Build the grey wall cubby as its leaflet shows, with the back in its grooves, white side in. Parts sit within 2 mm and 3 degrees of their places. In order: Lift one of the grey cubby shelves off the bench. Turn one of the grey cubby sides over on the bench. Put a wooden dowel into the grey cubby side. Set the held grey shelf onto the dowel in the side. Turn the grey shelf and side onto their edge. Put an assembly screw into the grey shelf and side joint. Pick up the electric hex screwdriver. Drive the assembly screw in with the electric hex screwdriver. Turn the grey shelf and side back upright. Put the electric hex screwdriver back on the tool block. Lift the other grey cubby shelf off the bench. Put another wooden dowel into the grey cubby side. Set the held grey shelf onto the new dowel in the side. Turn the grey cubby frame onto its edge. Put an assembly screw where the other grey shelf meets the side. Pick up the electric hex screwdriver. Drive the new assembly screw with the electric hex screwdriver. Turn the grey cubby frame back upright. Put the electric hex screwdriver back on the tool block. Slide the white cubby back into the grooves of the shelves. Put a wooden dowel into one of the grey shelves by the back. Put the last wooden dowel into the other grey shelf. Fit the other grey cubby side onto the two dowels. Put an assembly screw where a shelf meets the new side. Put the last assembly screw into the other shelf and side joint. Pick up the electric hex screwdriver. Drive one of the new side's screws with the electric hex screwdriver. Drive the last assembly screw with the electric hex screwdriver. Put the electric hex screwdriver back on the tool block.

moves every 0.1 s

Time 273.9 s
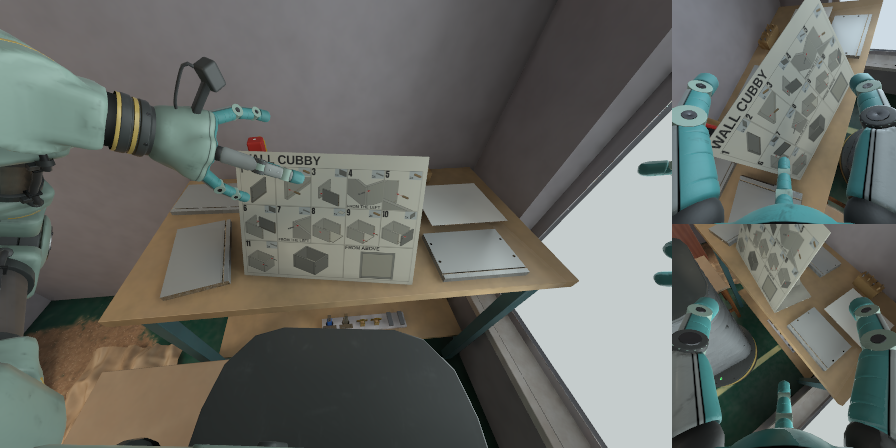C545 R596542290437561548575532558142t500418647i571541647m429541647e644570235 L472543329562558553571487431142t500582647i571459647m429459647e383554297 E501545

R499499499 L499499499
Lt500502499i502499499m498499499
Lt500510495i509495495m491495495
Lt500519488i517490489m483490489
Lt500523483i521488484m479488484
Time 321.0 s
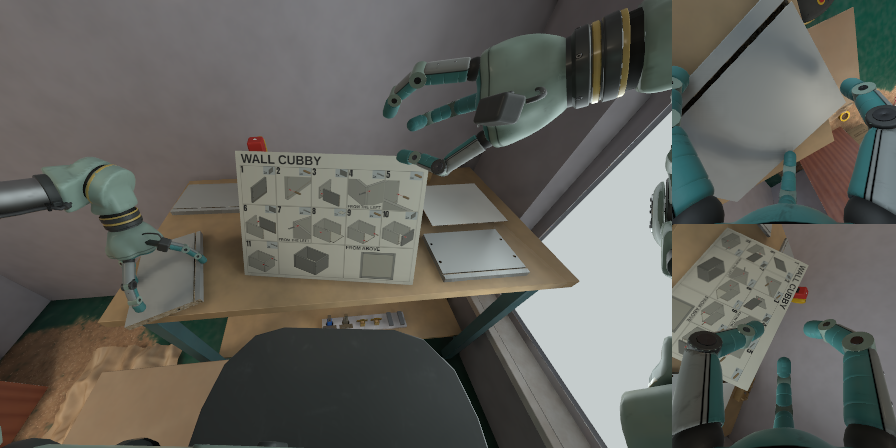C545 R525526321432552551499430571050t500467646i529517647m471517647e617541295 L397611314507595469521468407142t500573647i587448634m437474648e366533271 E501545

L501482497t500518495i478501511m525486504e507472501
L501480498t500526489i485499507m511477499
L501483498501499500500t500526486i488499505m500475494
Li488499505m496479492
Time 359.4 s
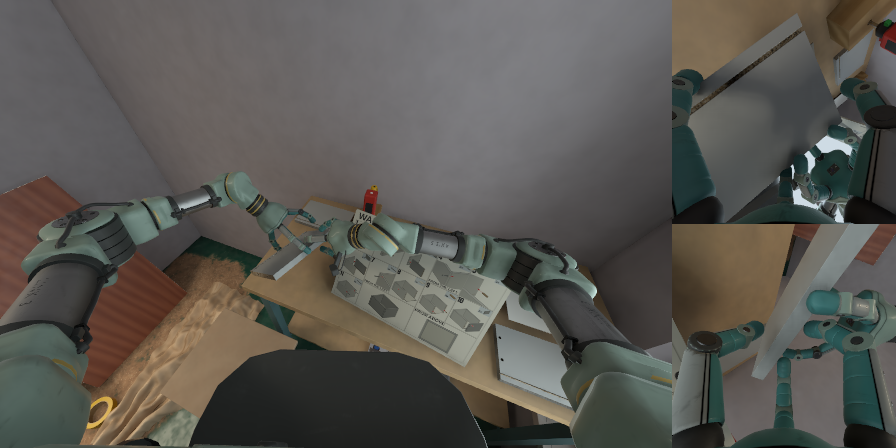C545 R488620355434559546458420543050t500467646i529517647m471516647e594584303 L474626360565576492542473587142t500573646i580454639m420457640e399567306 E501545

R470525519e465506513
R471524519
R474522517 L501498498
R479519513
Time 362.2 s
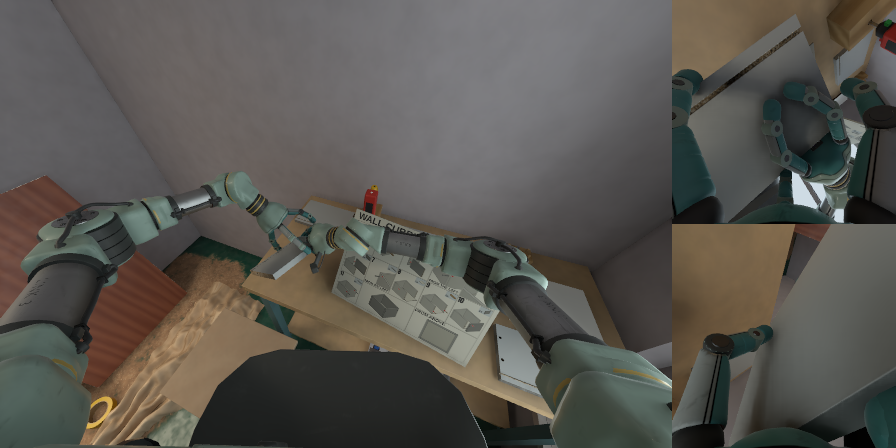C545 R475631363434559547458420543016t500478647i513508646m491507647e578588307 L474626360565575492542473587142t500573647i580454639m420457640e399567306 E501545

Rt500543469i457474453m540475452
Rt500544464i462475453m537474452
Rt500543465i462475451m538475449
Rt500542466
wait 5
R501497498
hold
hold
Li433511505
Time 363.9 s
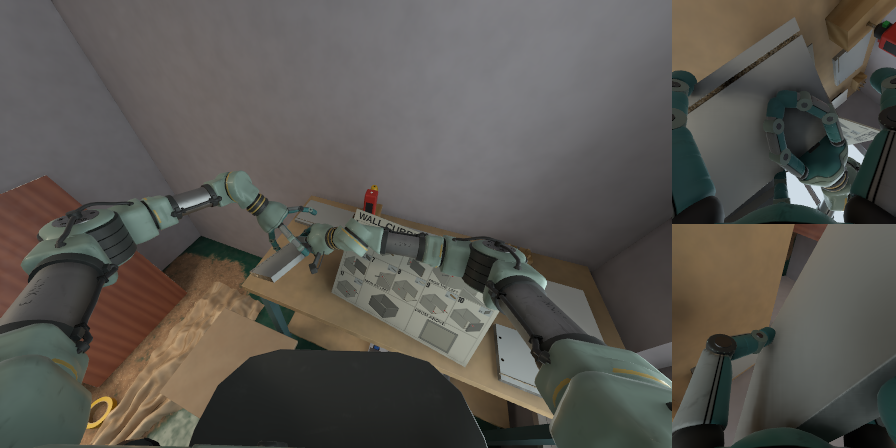C545 R475631363434559547458420543007t500481646i505507643m496507644e578588307 L474626361565576492542473587142t500596637i582449637m421447638e399567306 E501545

Li466496508m534492506
Li467496508m532494506
Li468496508m530496507
Li469496507m528498507
Li471496507m526499507
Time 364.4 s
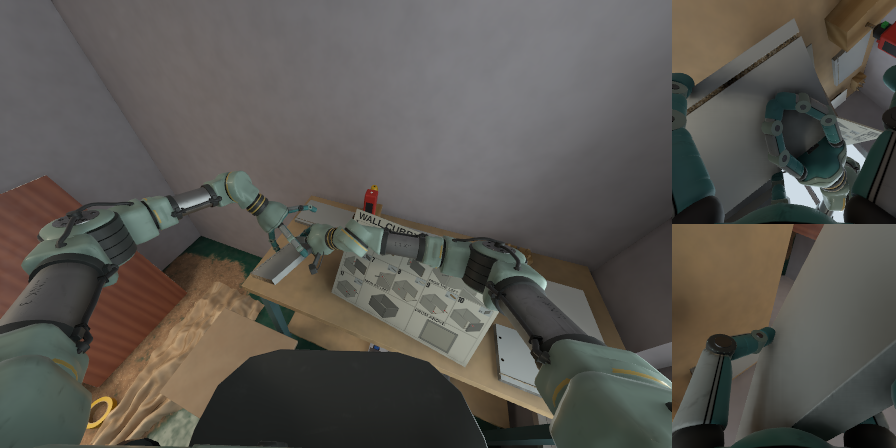C545 R475631363434559547459419542007t500481646i505507643m496507643e578588307 L475626361565575492541473587142t500603632i581446637m420442636e399567306 E501545

Li473496507m525500507
Li475497507m523501507
Li477498506m521501507
R504499501 Li478498506m520502507
Li480498506m518502507
Li482498505m517502506
Li484499505m515503506
Li486499505m514503506
Li487499504m512503505
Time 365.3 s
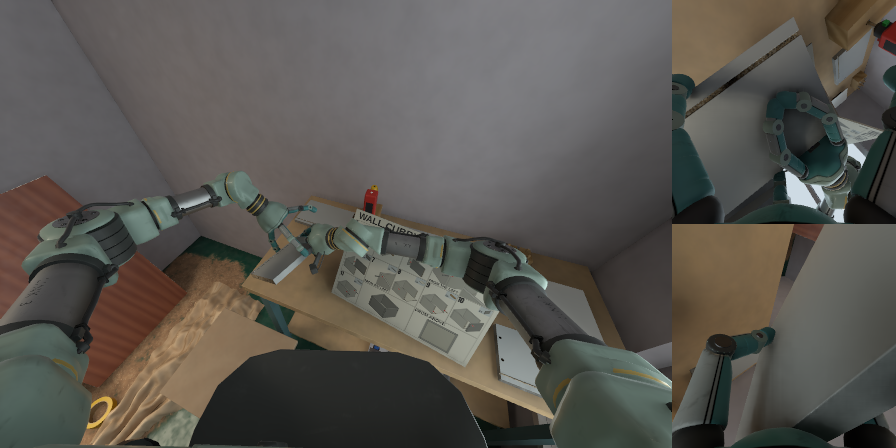C545 R475631363434559547459419542007t500481646i505507643m496507643e578588307 L474626361565575492542473587142t500603632i581446637m419445636e399567306 E501545

Li489499504m511502505
Li491499503m509502504
Li493499503m508502504
Li494499502m506502503
Li496499502m506500503
Li497499502m504500502
Li498500501m503499501
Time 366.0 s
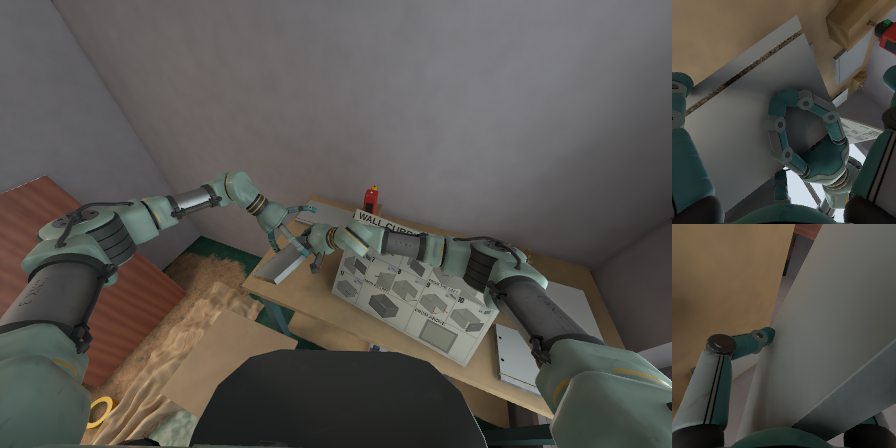C545 R475631363434559547458420542007t500481646i505507643m496507643e578588307 L474626361565575492542473587142t500603632i582446636m419447637e399567306 E501545

Li499500500m501499500
Li500500499m499499500
Li501500499m498499499
Li502500499m496501498
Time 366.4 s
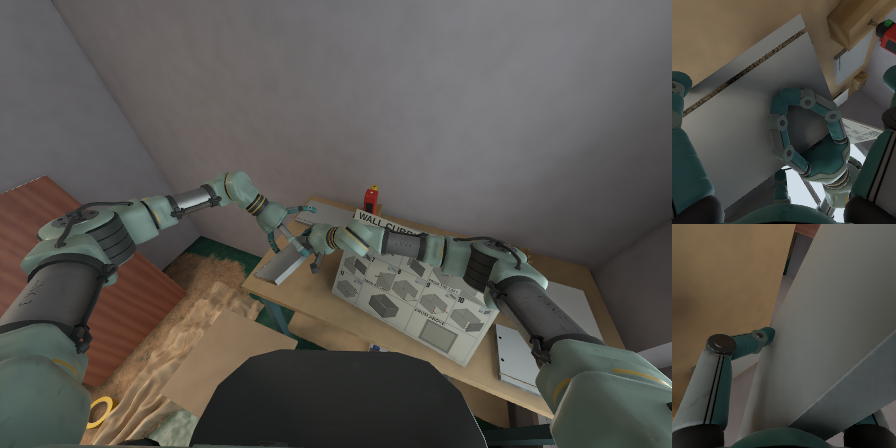C545 R476631363434559547458420542007t500481646i505506643m496507643e578588307 L474626360565576492542474587142t500603632i583447635m418446636e399567306 E501545

Li503500499m494502497
Li505502498m494502497
Li505502498m495501498
hold
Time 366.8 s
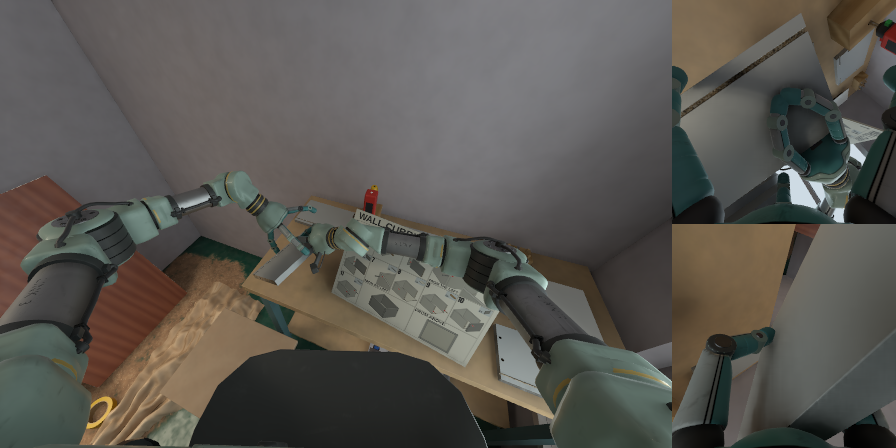C545 R475631363435559547458420542007t500481646i505506643m496507643e578588307 L474626360565576491542474587142t500603632i589449633m411448633e399567306 E501545

Li502500499
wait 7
R502501496498499499500
R506507493495498496500e499485507
R510512490493498493500e499477510
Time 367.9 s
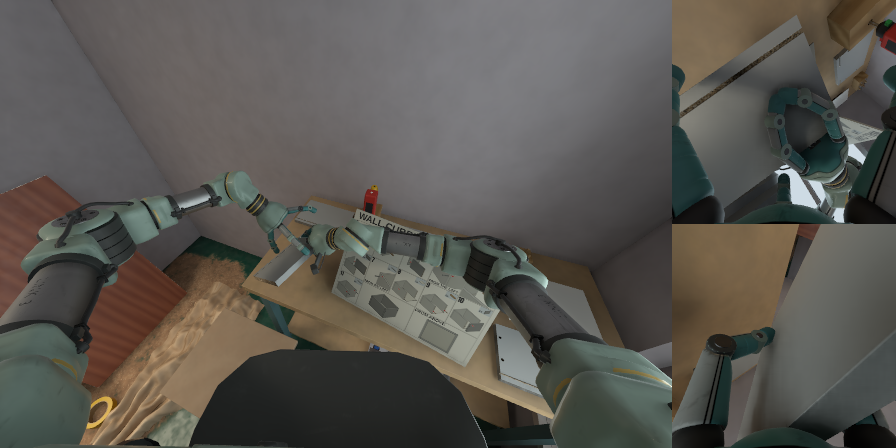C545 R476633362435561545456421543007t500481646i505506643m496507643e578587307 L474626360565576492542474587142t500603632i590448633m410448633e399567306 E501545

R512513491492498492500e499474511
R511510493494499494500e498480509
Re499489505
hold
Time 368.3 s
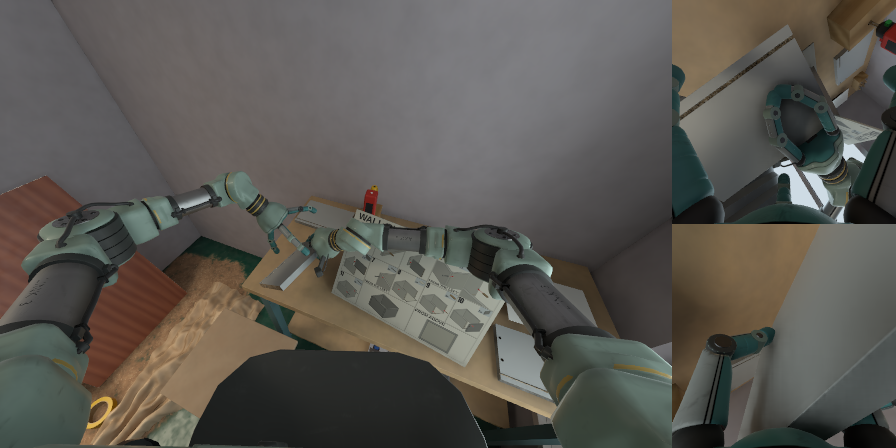C545 R479637361439567541451427547007t500481646i505506643m496507643e579581310 L474626360565576492542474587142t500603632i590448633m410448633e399567306 E501545

hold
R501498497499500500500 L501498498
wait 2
R500498498500499500500
R498501497502496500500e496495503
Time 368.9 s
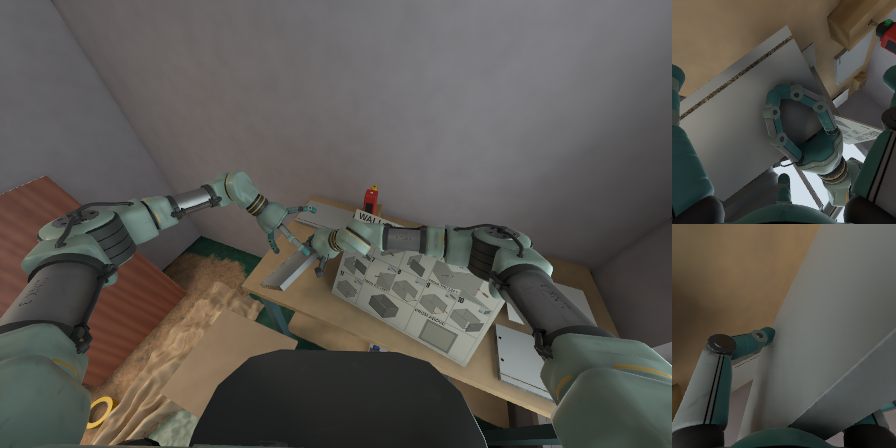C545 R479637361439568541450427547007t500481646i505506643m496507643e579581310 L474626360565576492542474587142t500603632i590448633m410448633e399567306 E501545

R495506496504492500500e494491505
R493509494506489501500e493488506
R494510494506488501500e493488506
R497507495505491501500
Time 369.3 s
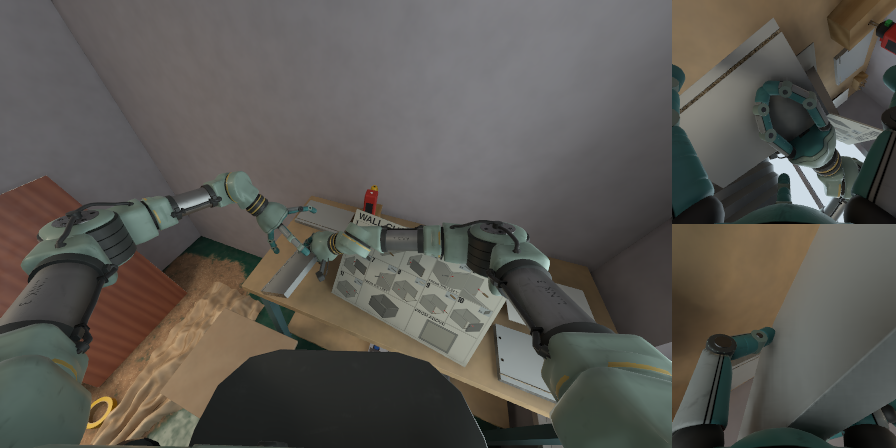C545 R476640360435565538446424537007t500481646i505506643m496507643e577579311 L474626360565576492542474587142t500603632i590448633m410448633e399567306 E501545

hold
hold
R501498497500499500500
hold
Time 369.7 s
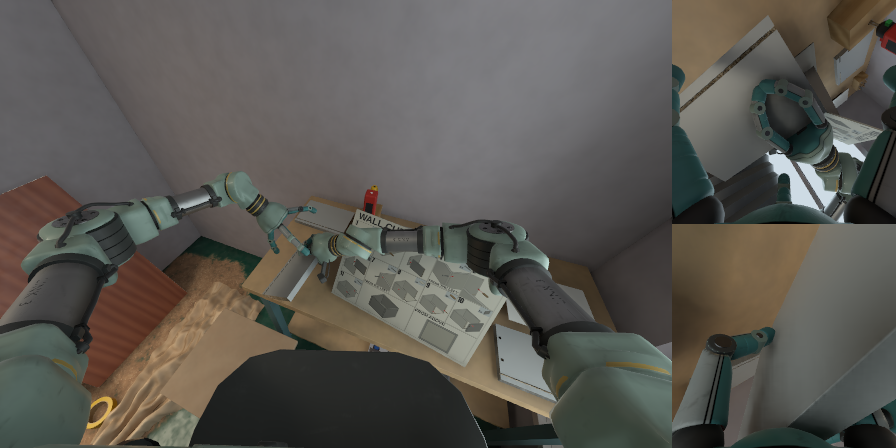C545 R476641359433564537445424534007t500481646i505506643m496507643e577578311 L474626360565576492542474587142t500603632i590448633m410448633e399567306 E501545

hold
hold
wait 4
R501500494500499500500
R502505488500496499500
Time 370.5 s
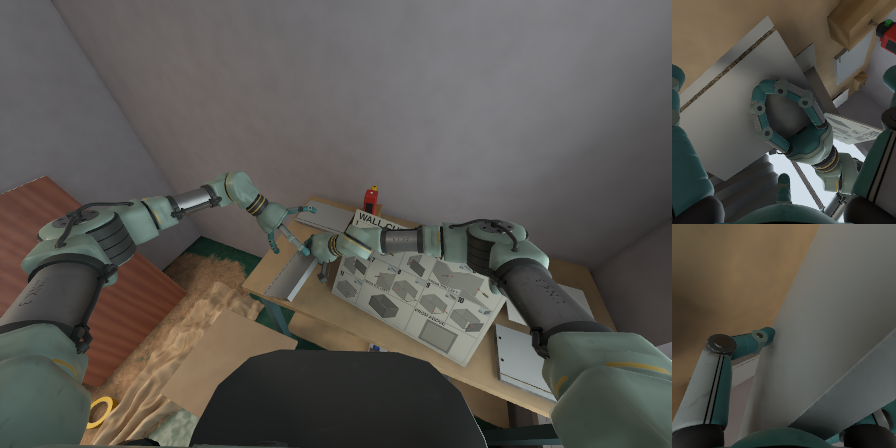C545 R476641359433564537445424533007t500481646i505506643m496507643e577578311 L474626360565576492542474587142t500603632i590448633m410448633e399567306 E501545

R503511481501494499500
R504511481501494498500
R503507485
hold
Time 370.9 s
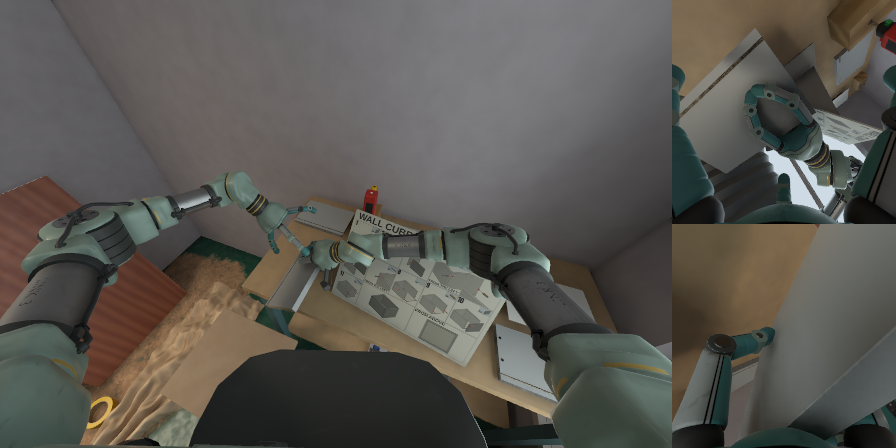C545 R477644355432565535442424529007t500481646i505506643m496507643e578580311 L474626360565576492542474587142t500603632i590448633m410448633e399567306 E501545

R501499495500499500500
hold
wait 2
R502497496499499501500e499492503
R506496488501496501500e505490502
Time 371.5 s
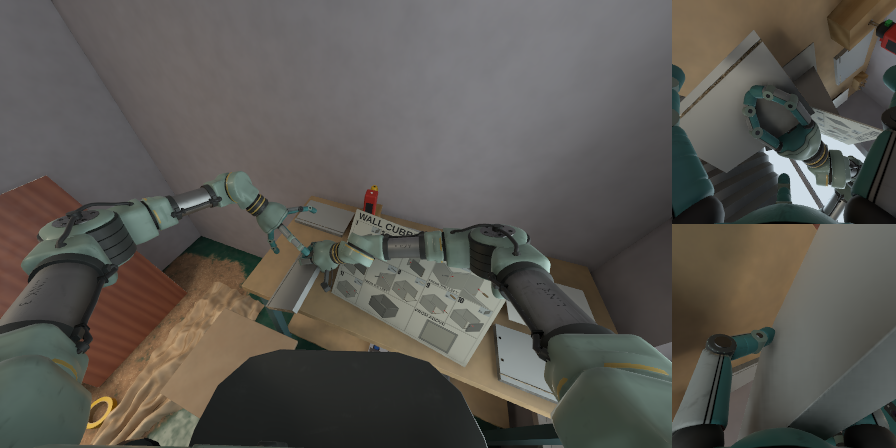C545 R477645354432565534441424528007t500481646i505506643m496507643e578580310 L474626360565576492542474587142t500603632i590448633m410448633e399567306 E501545

R513493476502491501500
R519490463504487501500
R522487457504485502500
R519489460503487502500e527486495
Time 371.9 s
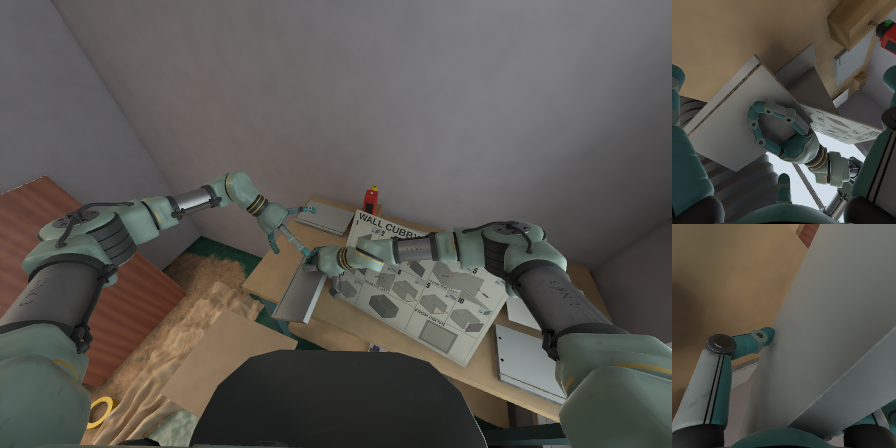C545 R481643346428563529440423519007t500481646i505506643m496507643e585577309 L474627360565576491542474587142t500603632i590448633m410448633e399567306 E501545

R513491472e516488498
Re506491501
hold
hold
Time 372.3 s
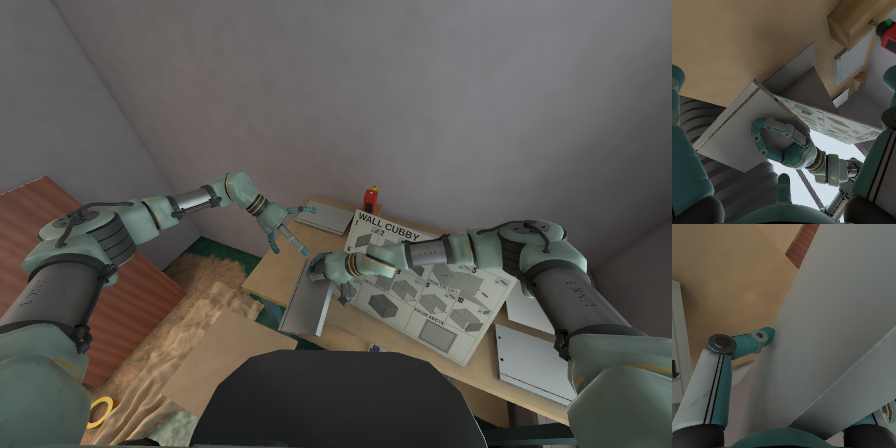C545 R484641340425562525440421513007t500481646i505506643m496507643e589575308 L474626360565576492542474587142t500603632i590448633m410448633e399567306 E501545

hold
hold
R501498497
R504496497500500500500
R512490497502499499500
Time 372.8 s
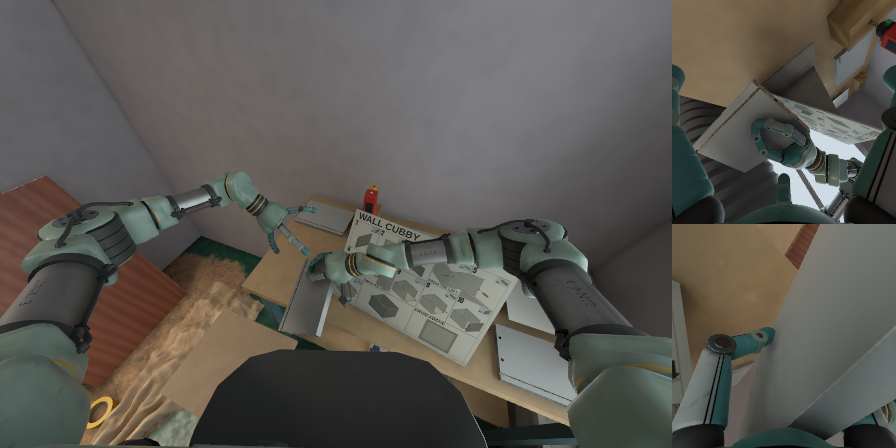C545 R484641339425562525440421513007t500481646i505506643m496507643e590575308 L474626360565576492542474587142t500603632i590448633m410448633e399567306 E501545

R525480495504498498500e518474499
R539468493507497496500
R552457488509497494500
R558449482510497494500e548442483
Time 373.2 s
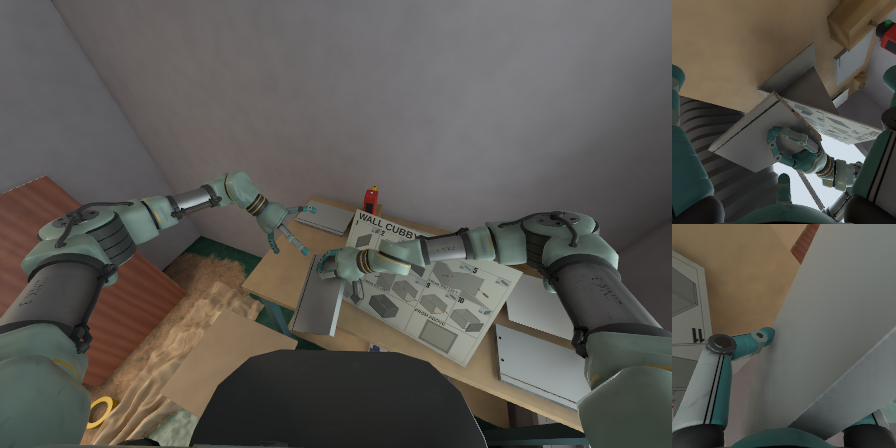C545 R493634338427562527437423507007t500481646i505506643m496507643e598567306 L474626360565576491542474587142t500603632i590448633m410448633e399567306 E501545

R558447477510497494500e550441477
R552448474509497496500e545445474
R541456475507498497500e536456475 Le504502502
R528468480505498498500e524468481
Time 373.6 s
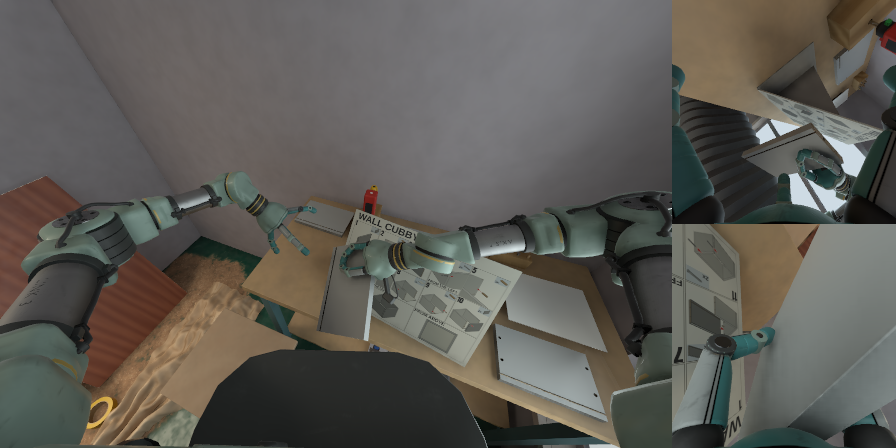C545 R509619332429563532433426497007t500481646i505506643m496507643e613552299 L474626360565576492542474587142t500603632i590448633m410448633e399567306 E501545

R515481487e512481490 Le504503502
Re505489496
hold
R500498498499500500500
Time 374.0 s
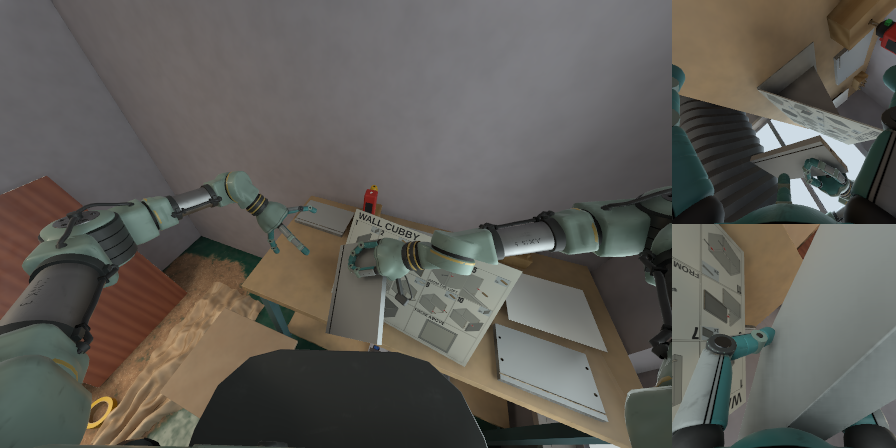C545 R513614330430563533432427494007t500481646i505506643m496507643e617547296 L474626361565576491542474587142t500603632i590448633m410448633e399567306 E501545

hold
R500498498
hold
R498495500498501500500
R494487504496503501500
R486475509493507503500
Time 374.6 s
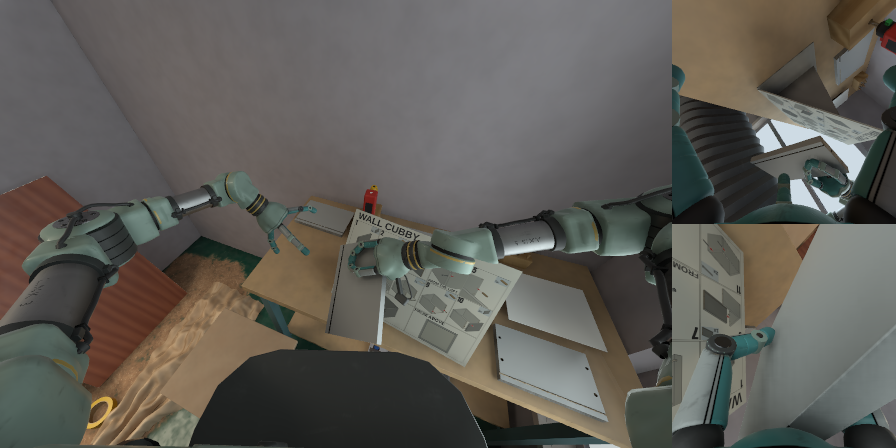C545 R513614330430563533432427496007t500481646i505506643m496507643e616546296 L474626360565576492542474587142t500603632i590448633m410448633e399567306 E501545

R478459514489511506500
R468444517484515509500
R459427517480518512500e468454517
R451411513476521516500e466450515
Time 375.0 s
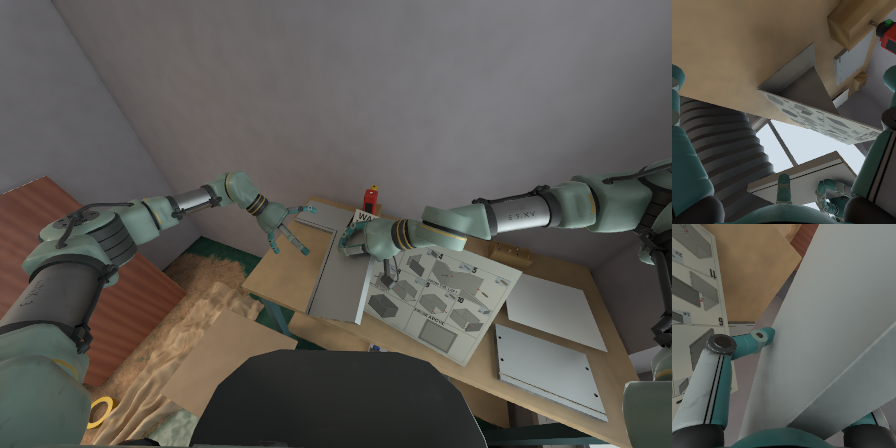C545 R505600335429562534439422515007t500481646i505506643m496507643e610538300 L474626360565576491542474587142t500603632i590448633m410448633e399567306 E501545

R446401504474522519500e465454513
R446399493474521521500e469463510
R450406483476518521500e474471508
R458417477480514520500
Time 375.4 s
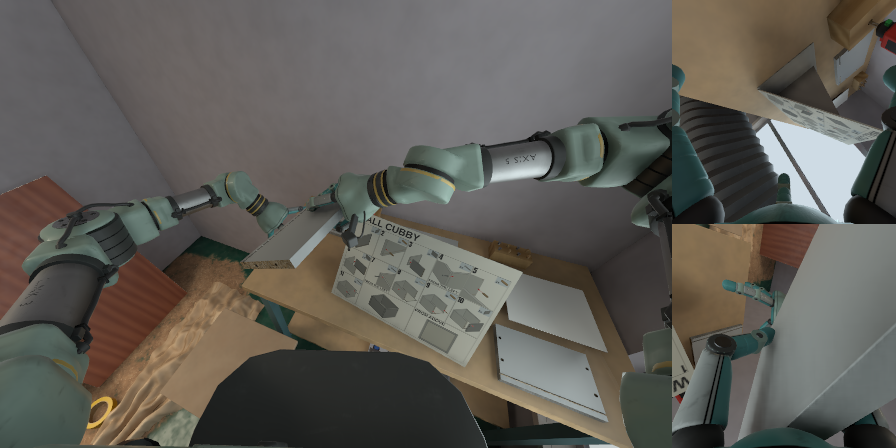C545 R491575336426558535458420543007t500481646i505506643m496507643e601525303 L474626360565576491542474587142t500603632i590448633m410448633e399567306 E501545

R467433476484511517500
R476450479488507513500
R486469485
hold
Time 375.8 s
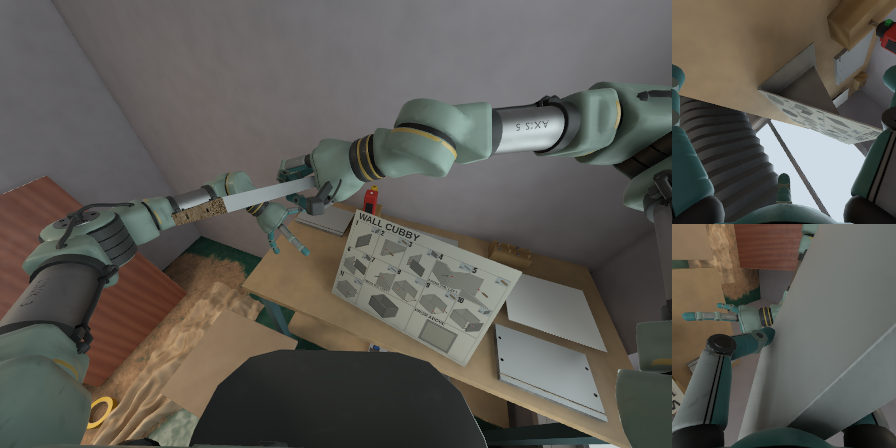C545 R480554330421550535478424561007t500481646i505506643m496507643e597520305 L474626360565576492542474587142t500603632i590448633m410448633e399567306 E501545

R498493495
hold
L501498498
R501498498500500501500
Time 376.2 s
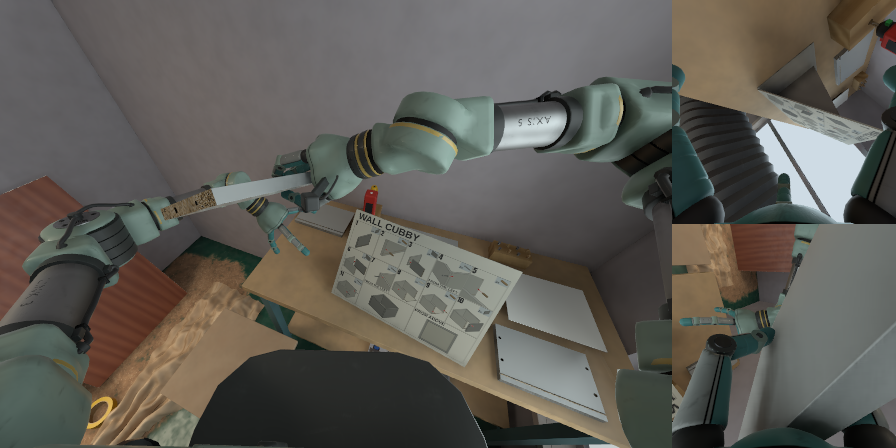C545 R479552329420550534479424562007t500481646i505506643m496507643e596520305 L474626360565576491542474587142t500603632i590448633m410448633e399567306 E501545

hold
L499496498
L495492499
L489485500
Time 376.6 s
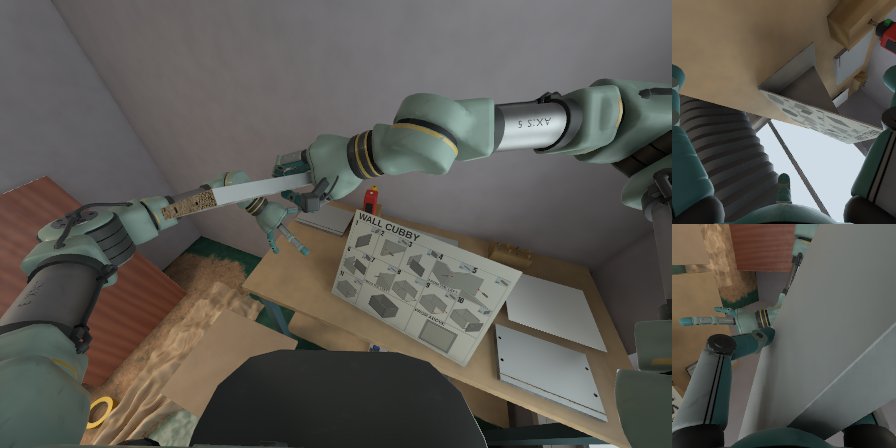C545 R479552329420549534480424561007t500481646i505506643m496507643e596520305 L473626360565576492542474587142t500603632i590448633m410448633e399567306 E501545

L480475500
L475468497500498500500
L473464490499495499500
L477465479498491499500t500501499i501499499m499499499
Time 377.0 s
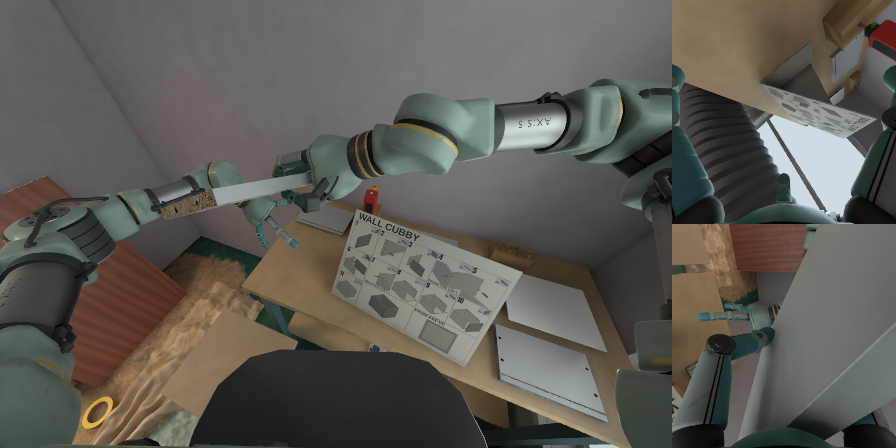C545 R479552329420549534480424561007t500481646i505506643m496507643e596520305 L466617360565575493540474588142t500603632i590448633m410448633e394563303 E501545

L481468467496487498500
L486471458495484498500
L488472452493482498500
L489471449492482498500
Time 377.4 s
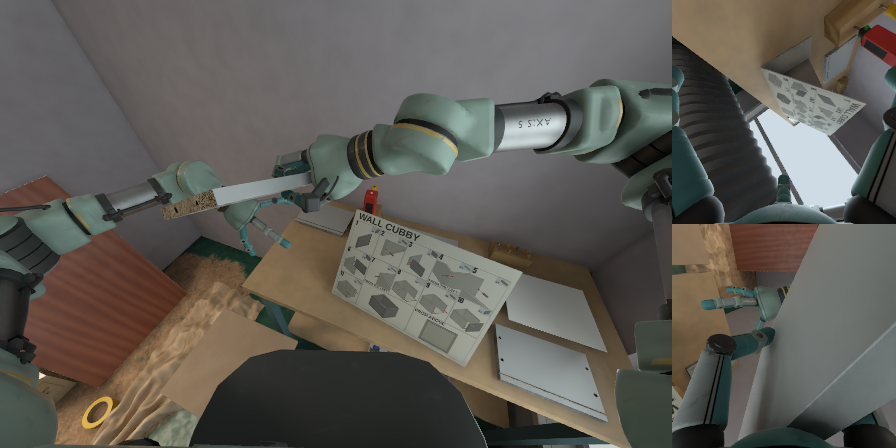C545 R479552329420549534480424561007t500481646i505506643m496507643e596520305 L462609350567574499526477594142t500604631i590448633m410448632e381559293 E501545

L489470447491482498500e464484458
L489469447490483498500
L489468446490483497500
L490469446489484497500
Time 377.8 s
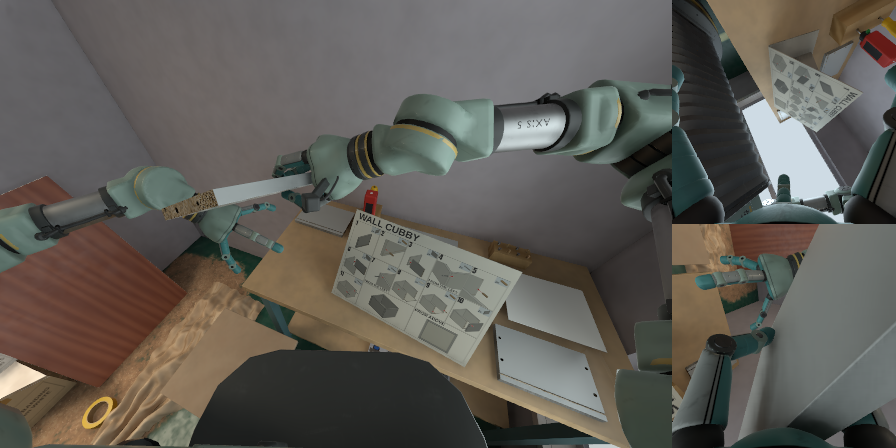C545 R479553329420549534480424561007t500481646i505506643m496507643e596521305 L458600333568573506506487599142t500604631i590448633m410448632e370554280 E501545

L489469446489484496500
L490473451489486497500
L491478460491489497500
L495484471494493498500
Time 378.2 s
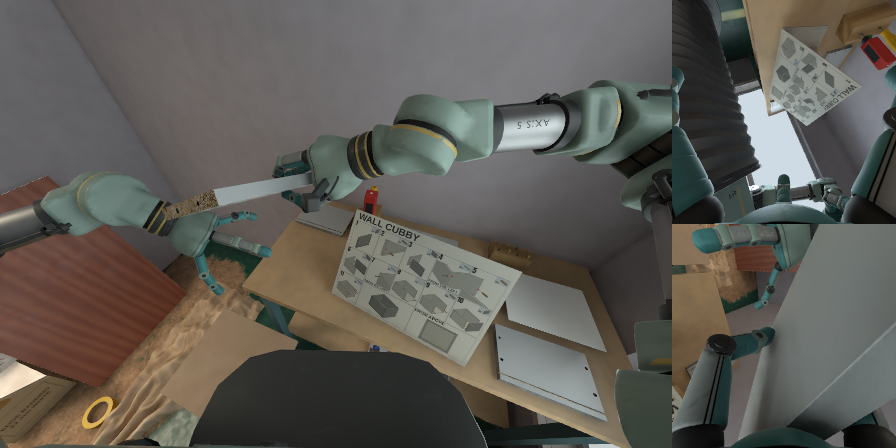C545 R479553329420549534480424561007t500481646i505506643m496507643e597521305 L455592320570571509491497600142t500604631i590448633m410448632e363551267 E501545

hold
L500495492498499499500
hold
hold
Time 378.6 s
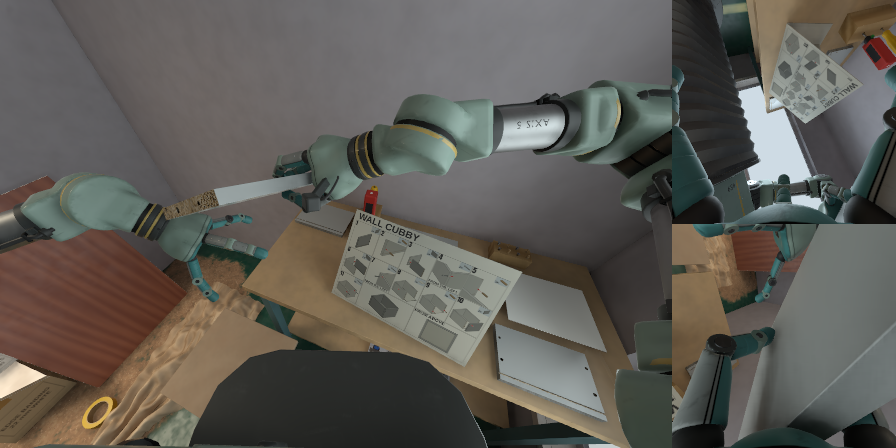C545 R479553329420549534480424561007t500481646i505506643m496507643e597521305 L454591317570571508489500599142t500604631i590448633m410448632e362550263 E501545

hold
R501498497
hold
B500500496
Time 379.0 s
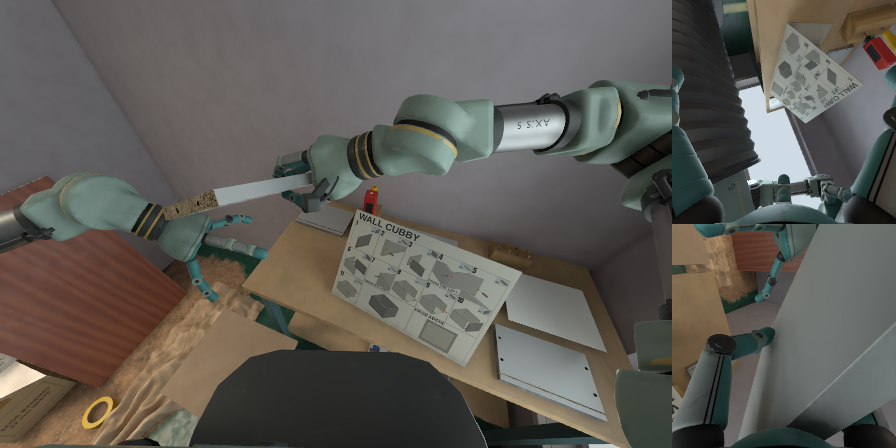C545 R479553329420549534480424561007t500481646i505506643m496507643e597521305 L454591317570571508489500599142t500604631i590448633m410448632e362550263 E501545

B501499490
B502499483
B503499478
B503499472
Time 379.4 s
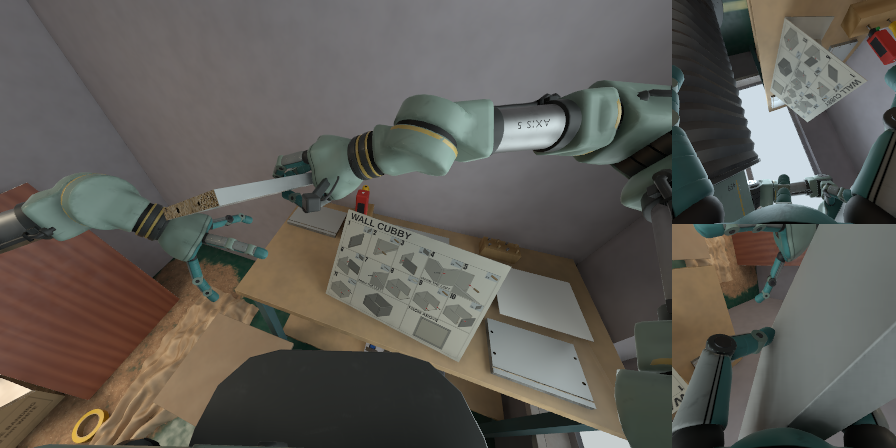C545 R479553329420549534480424561007t500481646i505506643m496507643e596521306 L454591317570571508489500599142t500604631i590448633m410448632e361550262 E501545

B503498467
B504497461
B504497456
B505497450
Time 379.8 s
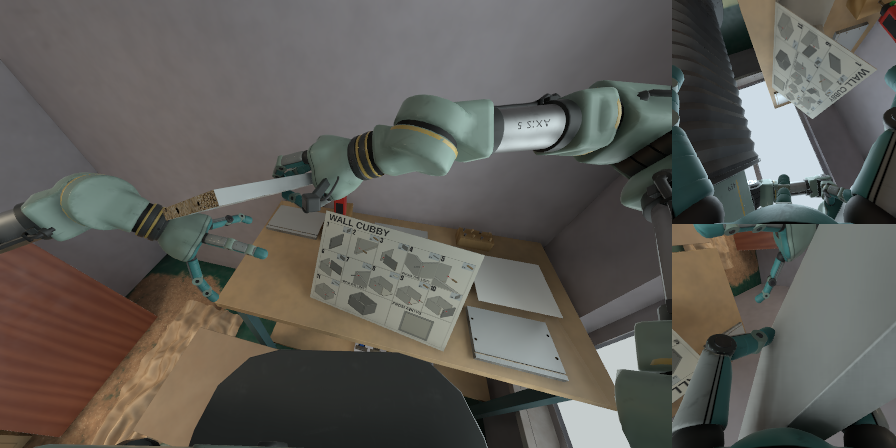C545 R479553329420549534480424561007t500481646i505506643m496507643e595521307 L454591317570571508489500599142t500604631i590448633m410448632e361550261 E501545

B505497445
B506496440
B506495436
B507495432
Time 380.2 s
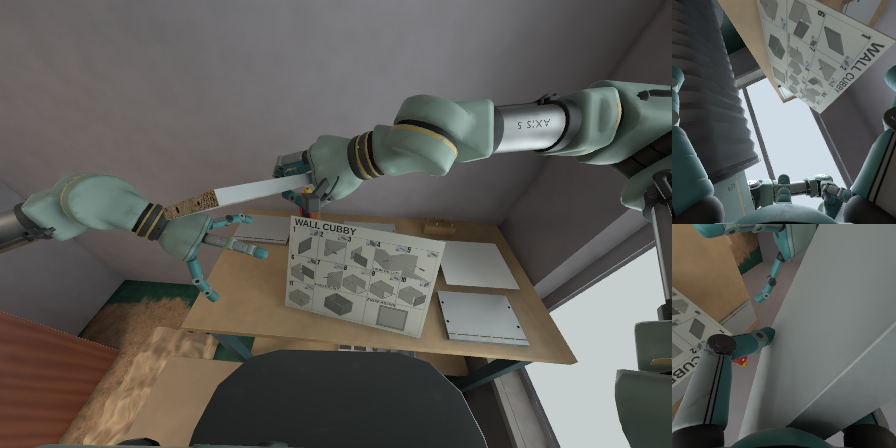C545 R479553329420549534480424561007t500481646i505506643m496507643e597521305 L454591317570571508489500599142t500604631i590448633m410448632e362550263 E501545

B507495428
B507495424
R501498498499500500500 B508495420
B508495417
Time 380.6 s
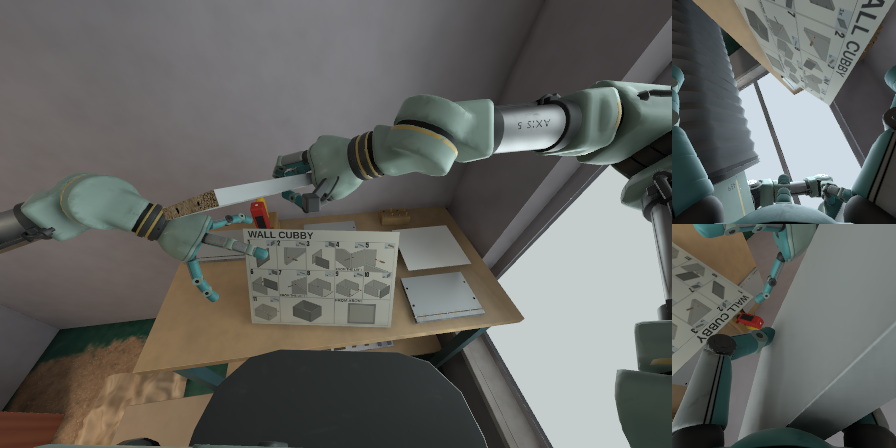C545 R479553329420549534480424561007t500481646i505506643m496507643e594521307 L454591317570571508489500599142t500604631i590448633m410448632e360550259 E501545

B508495415
B508494412
B509494410
B509494408
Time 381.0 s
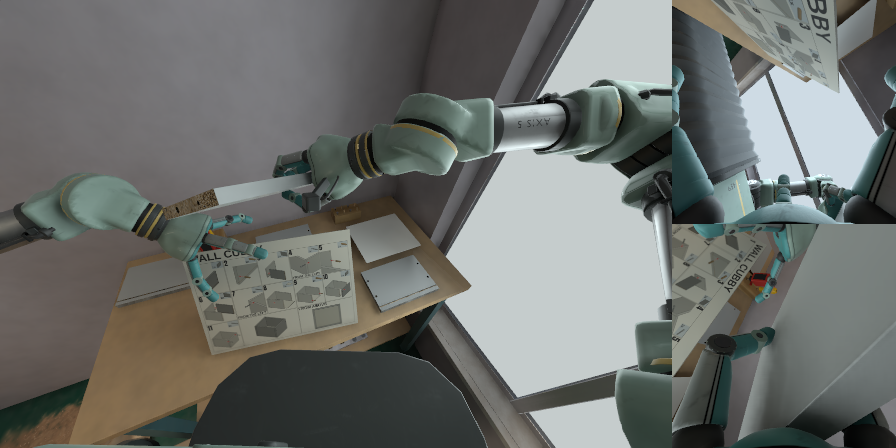C545 R479553329420549534480424562007t500481646i505506643m496507643e594521307 L454591317570571508489500599142t500604631i590448633m410448632e360550258 E501545

B509494407
B509493406
B509493405
B509494405
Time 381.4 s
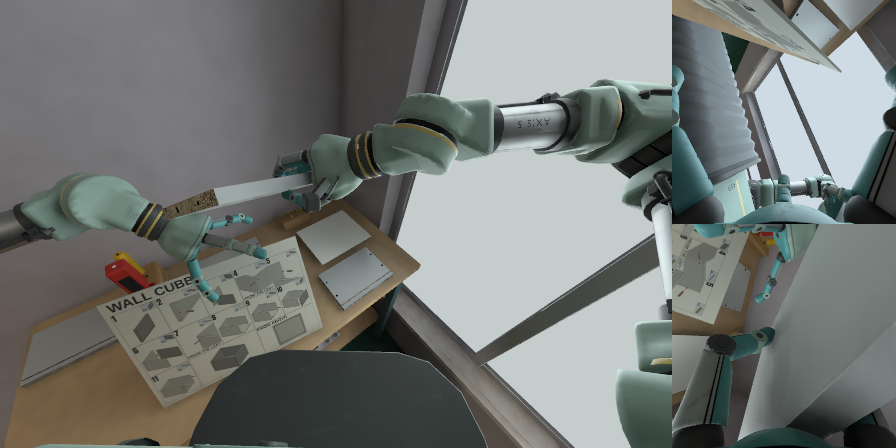C545 R479553329420549534480424562007t500481646i505506643m496507643e594521307 L454591317570571508489500599142t500604631i590448633m410448632e360550258 E501545

B509494405
B509494406
B509494407
B509494408
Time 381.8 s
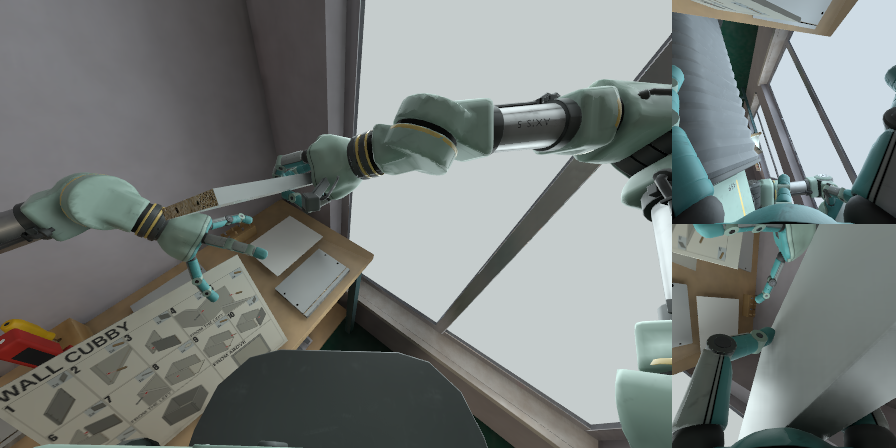C545 R479553329420549534480424562007t500481646i505506643m496507643e594521307 L454591317570571508489500599142t500604631i590448633m410448632e360550258 E501545

B509494409
B509494411
B509494414
B508494417
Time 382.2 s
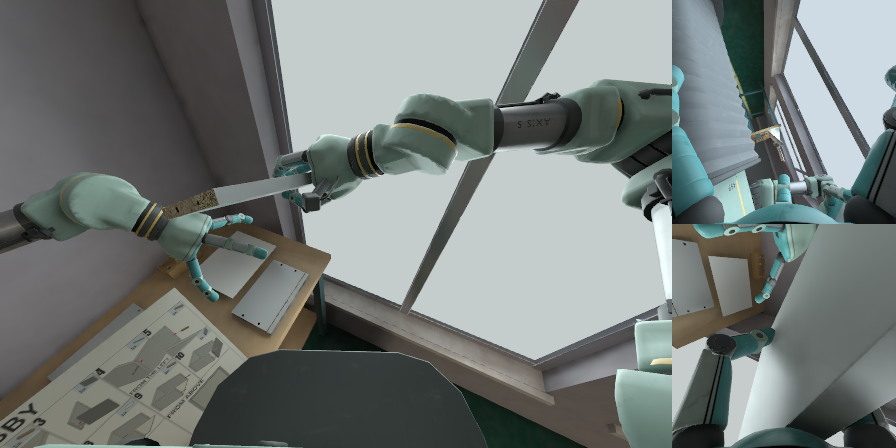C545 R479553329420549534480424562007t500481646i505506643m496507643e594521307 L454591317570571508489500599142t500604631i590448633m410448632e360550259 E501545

B508495420
B507495423
B507495426
B506495430
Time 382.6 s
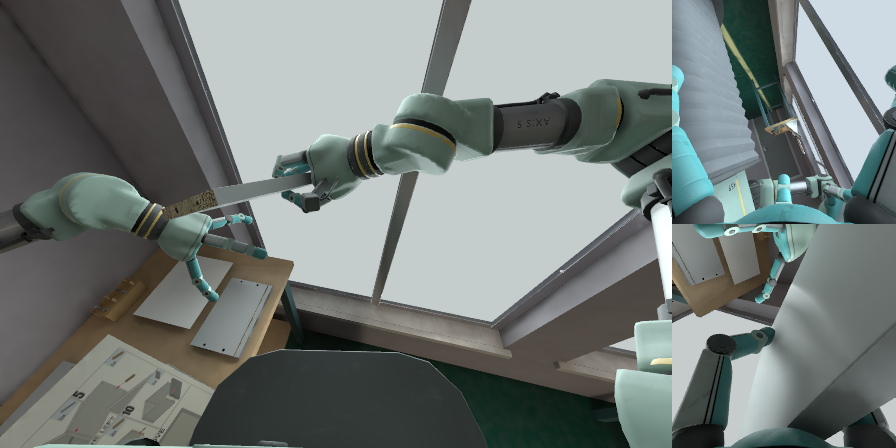C545 R479553329420549534480424562007t500481646i505506643m496507643e597521305 L454591317570571508489500599142t500604631i590448633m410448632e362550263 E501545

B507496435
B506496440
B506497444
B505497449
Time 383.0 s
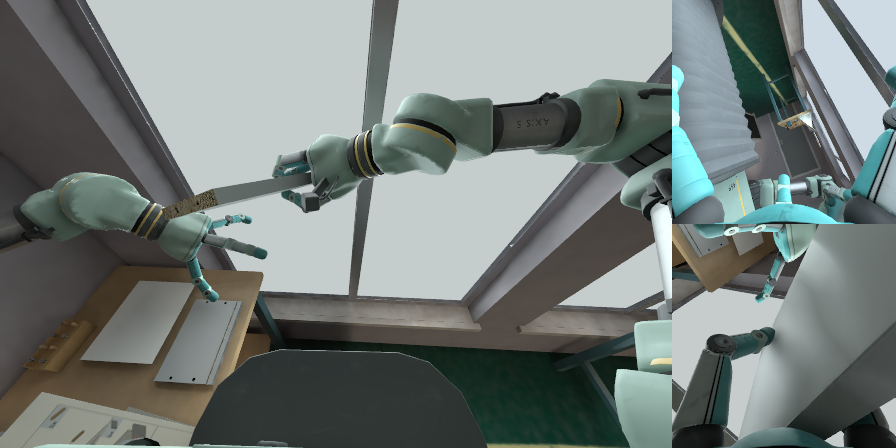C545 R479553329420549534480424562007t500481646i505506643m496507643e595521306 L454591317570571508489500599142t500604631i590448633m410448632e361550260 E501545

B505497454
B504497460
B503498465
B502498471
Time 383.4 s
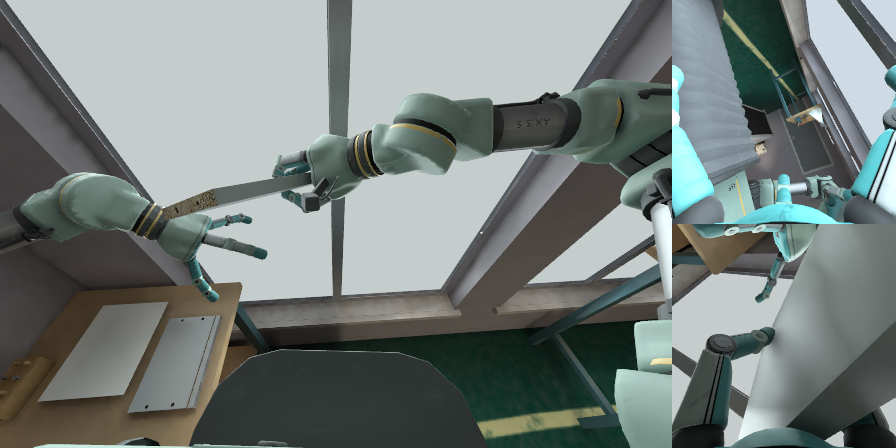C545 R479553329420549534480424562007t500481646i505506643m496507643e595520306 L454591317570571508489500599142t500604631i590448633m410448632e361550261 E501545

B502498477
B502499483
B501500488
hold
